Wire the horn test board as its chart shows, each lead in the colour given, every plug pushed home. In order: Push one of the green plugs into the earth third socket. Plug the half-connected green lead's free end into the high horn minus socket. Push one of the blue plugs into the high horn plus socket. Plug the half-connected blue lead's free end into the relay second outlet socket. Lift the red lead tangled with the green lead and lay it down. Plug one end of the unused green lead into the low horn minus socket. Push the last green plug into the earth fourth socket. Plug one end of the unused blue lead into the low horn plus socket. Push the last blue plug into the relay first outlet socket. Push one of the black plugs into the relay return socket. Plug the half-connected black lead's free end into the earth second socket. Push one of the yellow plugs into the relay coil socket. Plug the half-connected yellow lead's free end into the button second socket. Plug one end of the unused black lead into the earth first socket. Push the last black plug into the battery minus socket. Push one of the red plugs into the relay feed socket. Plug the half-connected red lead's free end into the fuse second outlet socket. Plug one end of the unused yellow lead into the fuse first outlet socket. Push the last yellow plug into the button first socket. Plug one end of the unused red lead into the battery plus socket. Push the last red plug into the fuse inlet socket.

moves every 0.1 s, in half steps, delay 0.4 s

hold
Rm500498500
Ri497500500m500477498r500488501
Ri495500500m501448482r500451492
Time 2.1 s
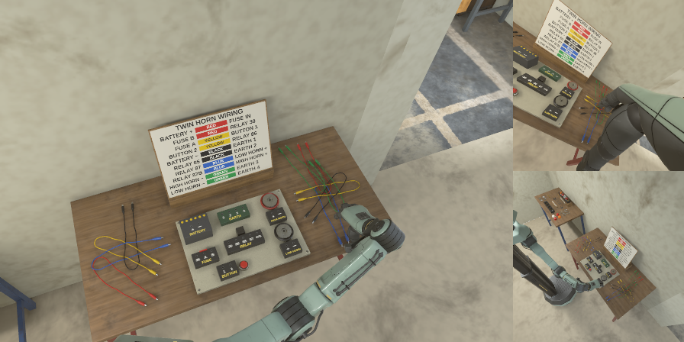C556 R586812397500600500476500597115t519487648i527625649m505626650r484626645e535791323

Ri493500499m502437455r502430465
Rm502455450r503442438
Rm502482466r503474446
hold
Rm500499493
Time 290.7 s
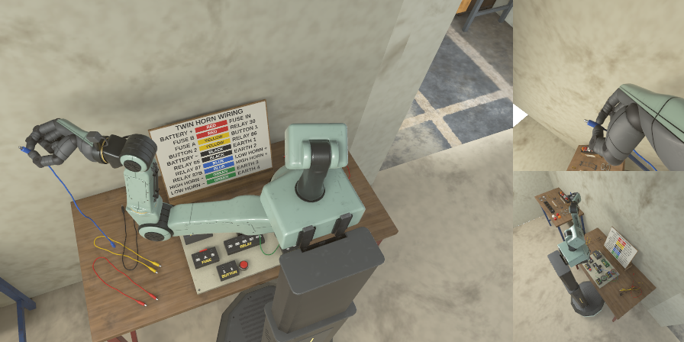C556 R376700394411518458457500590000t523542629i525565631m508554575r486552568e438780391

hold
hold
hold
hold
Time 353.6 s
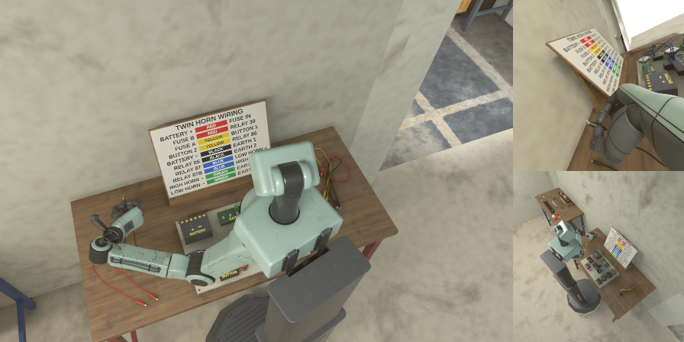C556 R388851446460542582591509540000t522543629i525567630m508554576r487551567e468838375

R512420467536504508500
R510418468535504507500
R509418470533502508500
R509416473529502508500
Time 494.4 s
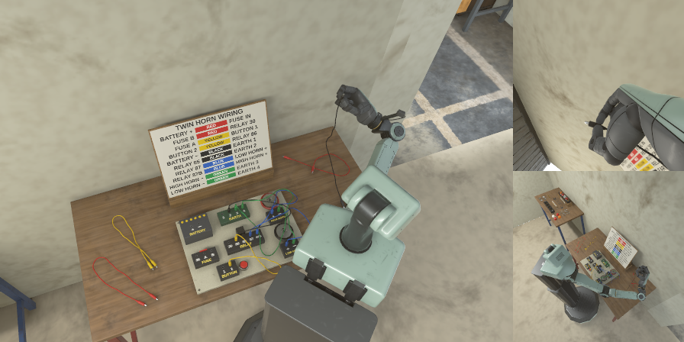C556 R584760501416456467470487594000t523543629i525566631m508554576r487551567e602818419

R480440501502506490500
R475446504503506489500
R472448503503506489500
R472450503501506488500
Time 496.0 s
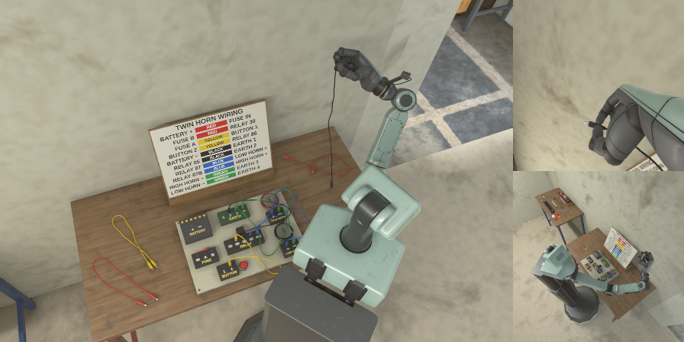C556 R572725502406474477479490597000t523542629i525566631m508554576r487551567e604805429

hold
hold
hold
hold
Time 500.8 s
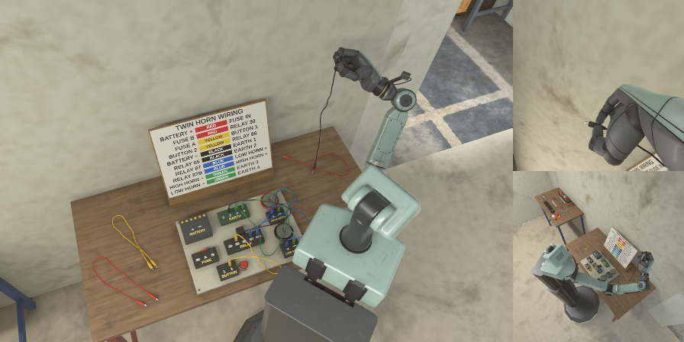C556 R572725502406474477479490597000t523542629i525566631m508554576r487551567e604805429

hold
hold
hold
R497504499
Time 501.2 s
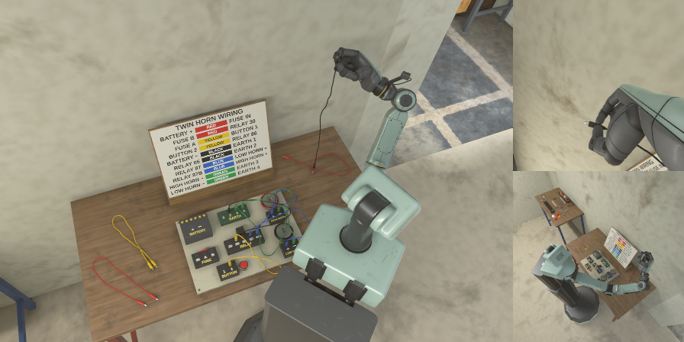C556 R572725502406474477479490597000t523542629i525566631m508554576r487551567e604805429

R493508499501498497500
R487516500
R480522501503498496500
R477528503
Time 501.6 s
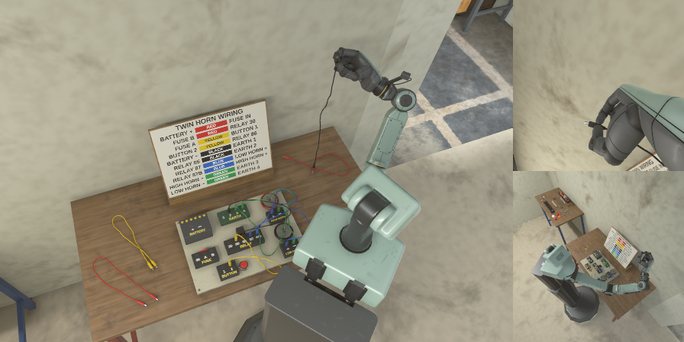C556 R572725502406474477479490597000t523542629i525566631m508554576r487551567e604806429

R476530501503498496500
R476532501503498496500
R474530502503496496500
R474530502503496496500
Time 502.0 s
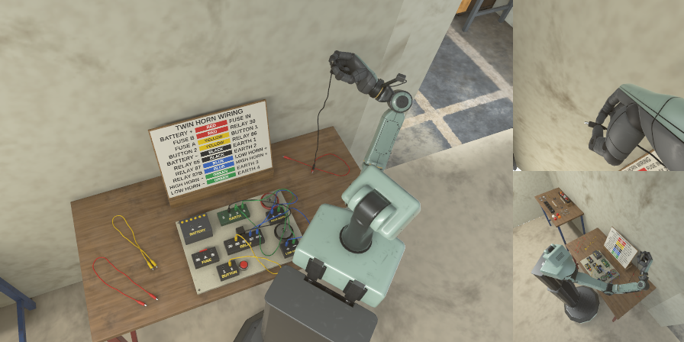C556 R568730502406476475477490597000t523542629i525566631m508554576r487551567e601808428

R474532502503498496500
R475532499503498496500
R477530499504498495500
R480530501504498495500
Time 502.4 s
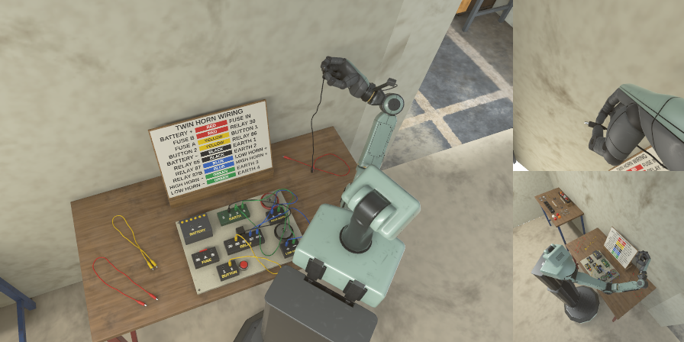C556 R562737502406479473475488596000t523542629i525566631m508554576r487551567e598811427

R485532501503498496500
R490534498502498495500
R495534498503498492500
R498534496504496491500
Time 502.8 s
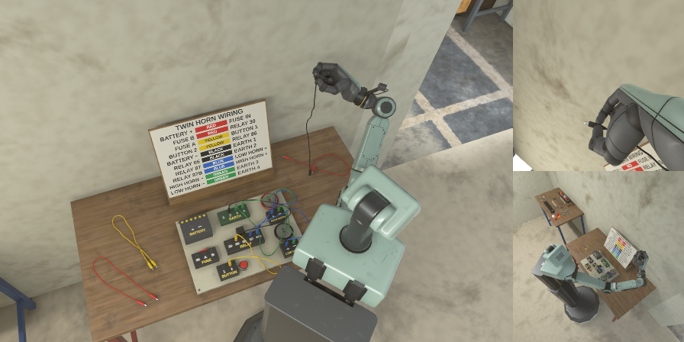C556 R557744502406482471473486595000t523542629i525566631m508554576r487551567e595814426

R502536495505496493500
R505538488506498490500
R506540481507498487500
R509540470508498485500
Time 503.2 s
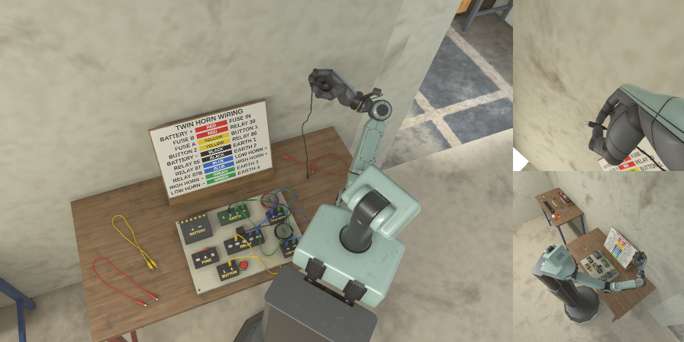C556 R556752502406488469470485594000t523542629i525566631m508554576r487551567e594815425

R512542462509498482500
R510546459510498479500t501505498i501495497
R504550455510498477500t501506497i501494496
R491556453513498473500t501507497i501493496
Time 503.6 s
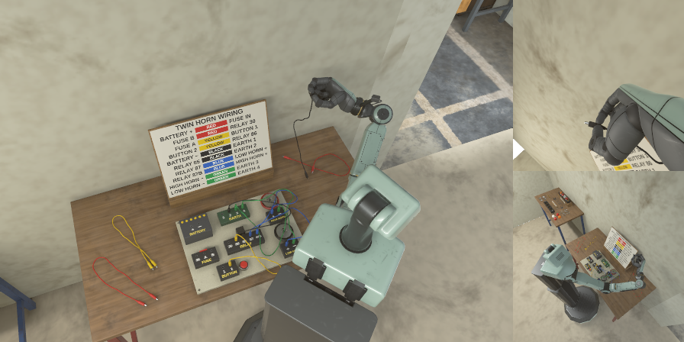C556 R557761498406498467468483593000t523542629i525566631m508554576r487551567e594818422

R480562449514498470500t501508497i501492496
R474568446517498468500t501509496i501492495
R469570444518498466500t501510495i502491494
R464570444518500466500
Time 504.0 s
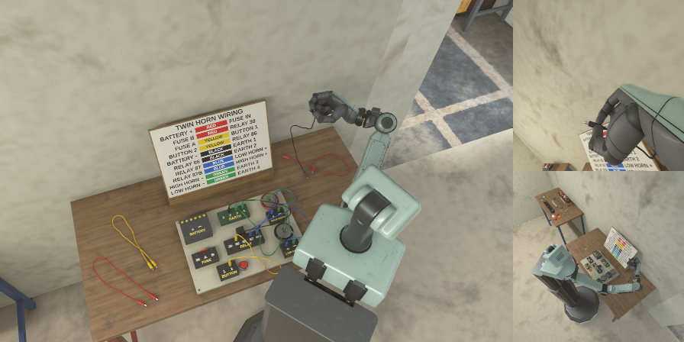C556 R558773488407517467464482591000t524542629i525565631m508554576r487551567e595823416

R462570448517500464500
R455570451518498461500t501509496
R447572458520498460500
R438574462522500459500
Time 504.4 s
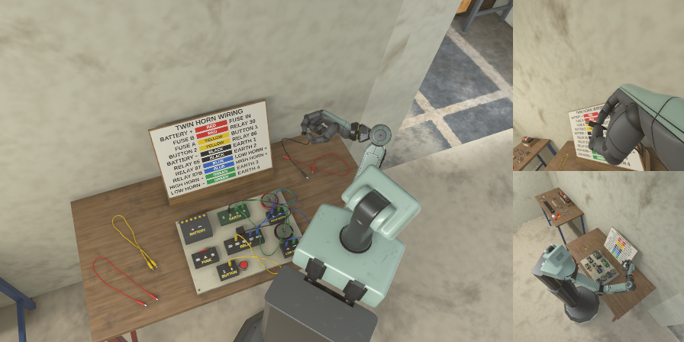C556 R551790476415543471459479589000t524543629i525565631m508554576r487551567e590831407

R434574464521500458500
R432572465523500457500
R432572468523500457500
R432570470522500459500
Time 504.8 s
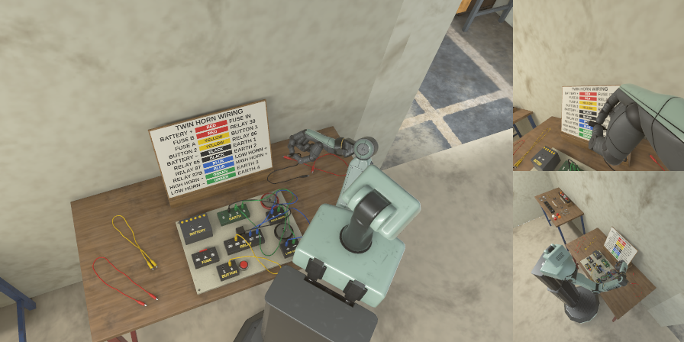C556 R541807467432570480453479586000t524543629i525565631m508554576r487551567e580839398

R435568471523500461500
R440562475522500464500
R442554483519500468500
R443552487520502469500
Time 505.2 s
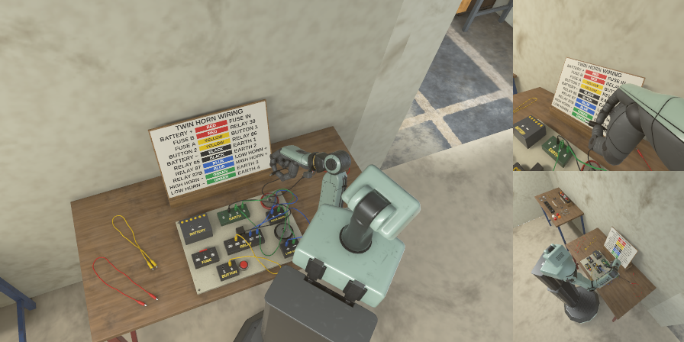C556 R527824460458590493447481582000t524543629i525565631m508554576r487551567e569845386

R444552491520500469500
R442550492520500469500
R440550493520500469500
R440550493521498471500
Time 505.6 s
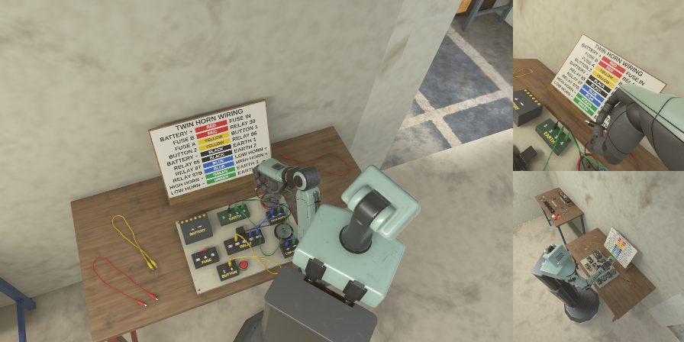C556 R515837456483598508442483580000t524543629i525565631m508554576r487551567e562848373

R438552494521498471500
R436554495523498470500
R434556494524498467500
R433560492525498467500
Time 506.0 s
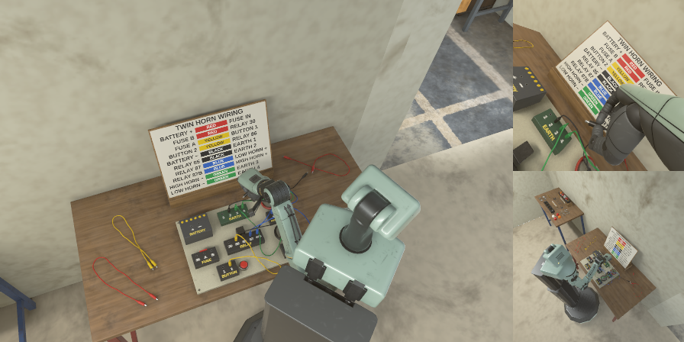C556 R503848455506597523438485577000t524543629i525565631m508554576r487551567e559849365

R435560493525498469500
R445558495521498476500
R465550498513498486500
R484544499508498494500
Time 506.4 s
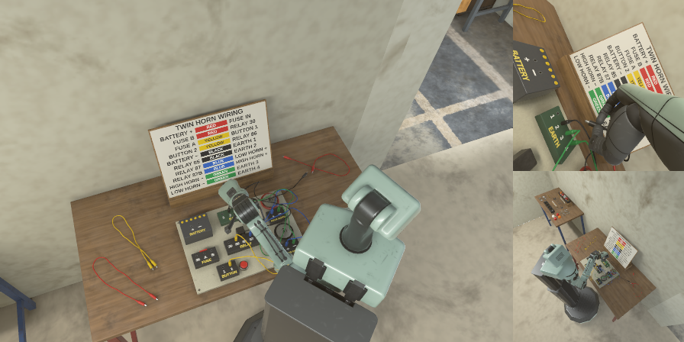C556 R490860454529587540433488574000t524543629i525565631m508554576r487551567e556849362

R496536500t500509496i502491495
R500528500t500506497i501494496
R500520500t500504498i501495497
R502514499
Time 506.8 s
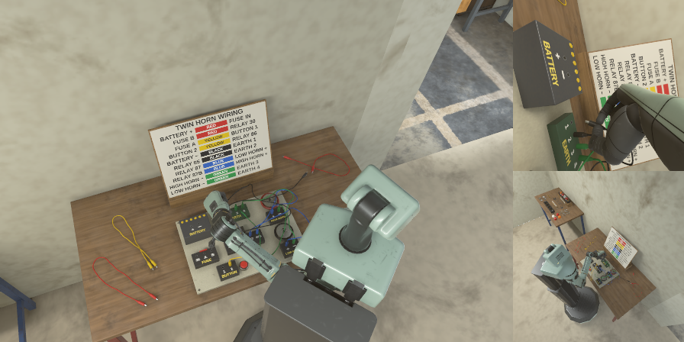C556 R481871454539577550431489571000t524543629i525565631m508554576r487551567e553849361

hold
hold
hold
hold
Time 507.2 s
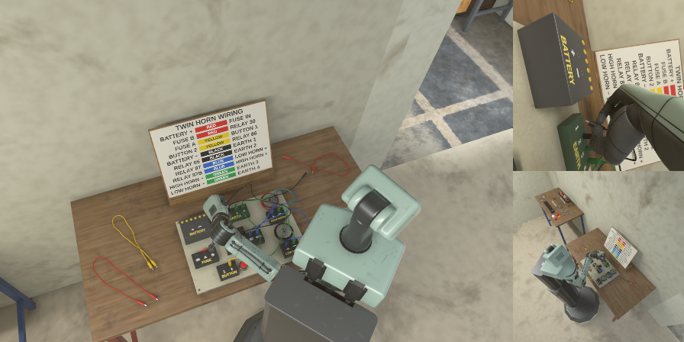C556 R481876454539577550431489571000t524542629i525565631m508554576r487551567e554849361

R501504506501500488500
R501510511502500481500
R499510512502502486500
R500508509
R501506506
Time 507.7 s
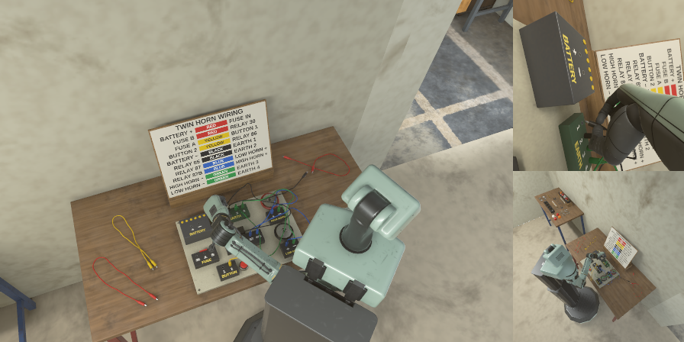C556 R482876454540577550431489571000t524542629i525565631m508554576r487551567e553849361

R503506505
R502504504
R502504504
hold
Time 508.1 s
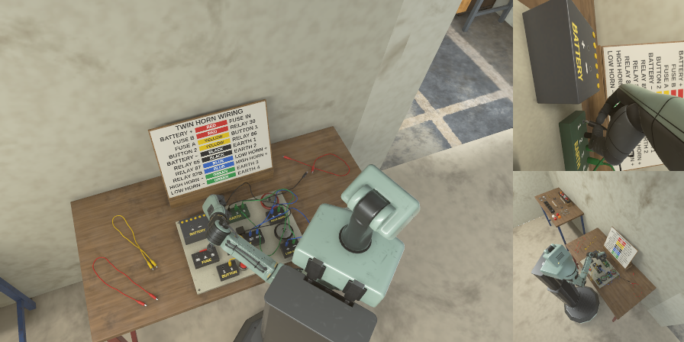C556 R482878456547573551431495572000t524542629i525565631m508554576r487551567e551848363

R500502500
R497500495501500497500
R495500491504500495500
R493500490504500495500
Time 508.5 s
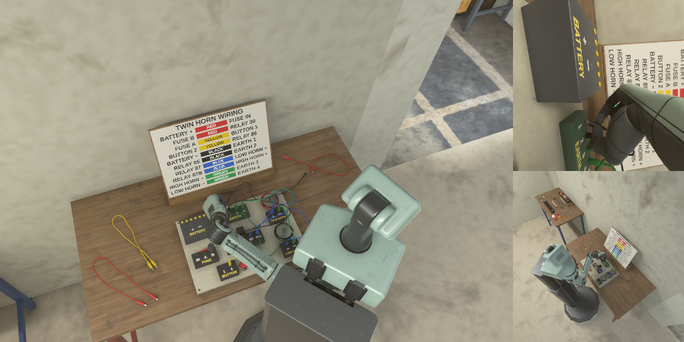C556 R482879457547573551431495572000t524542628i525565631m508554576r487551567e551848363

R493500490504500495500t500505498
R493500490504500495500t500506498i501494497
R494500492504500495500t501507497i501493496
R492502493504500495500t501508497i501492496
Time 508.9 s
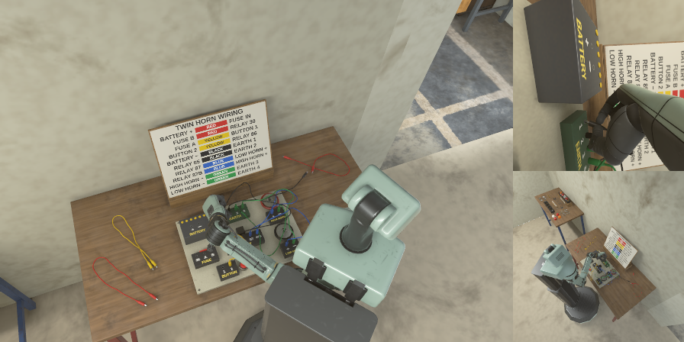C556 R482879456548571552431495572000t524542628i525565631m508554576r487551567e550848363

R492502493504500495500t501509496i501491495
R495502494i502490494
hold
hold
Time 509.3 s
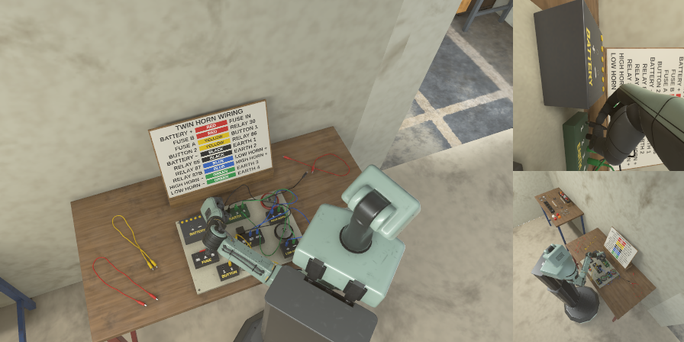C556 R480878454550567554430495572000t523543629i525566631m508554576r487551567e549848362

hold
hold
hold
hold
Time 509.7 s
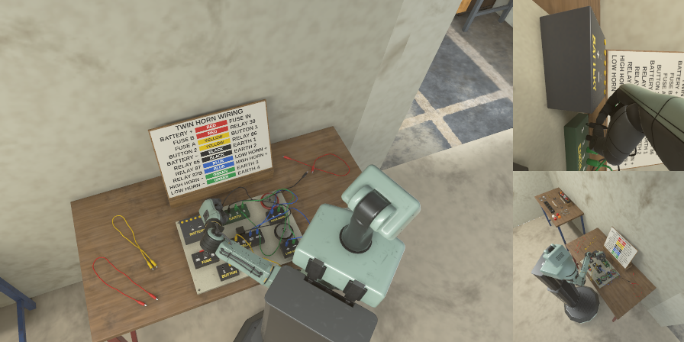C556 R480878454551566555430494572000t522543629i525566631m508554576r487551567e549848362

hold
Rt502512494i502488492m500500501r500500501
Rt503519490i504482488
R501502497t504523487i505478484
